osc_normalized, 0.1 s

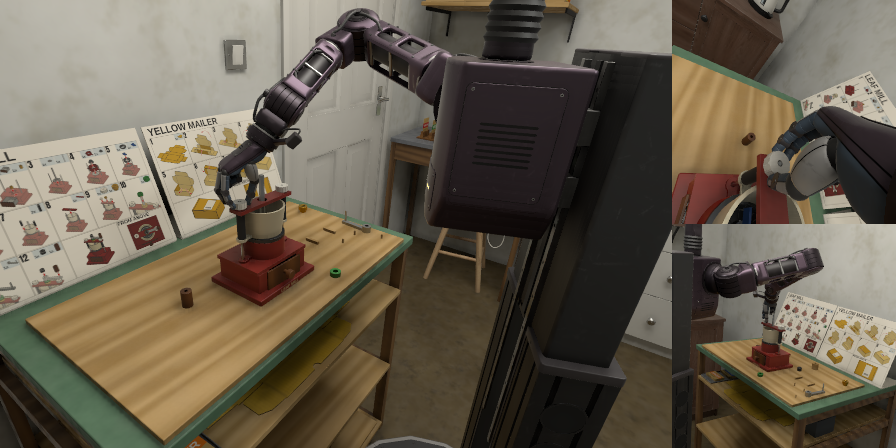R 471 -75 217, 0 0 -100, 80 60 0, 18, tips 9 23 104, 20 53 105, 5 54 105, -8 36 47, -18 35 43. Base. Camera 150 594 523, 17 -89 -43, -98 -21 5

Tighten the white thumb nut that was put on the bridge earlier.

[0.001, -0.006, -0.001, 0.004, -0.002, -0.053, 0.93, 0.000, 0.000, 0.000, 0.000, 0.000, 0.000, 0.000, 0.000, 0.000, 0.000, 0.000, 0.000, 0.000, 0.000, 0.000, 0.000, 0.000, 0.000]
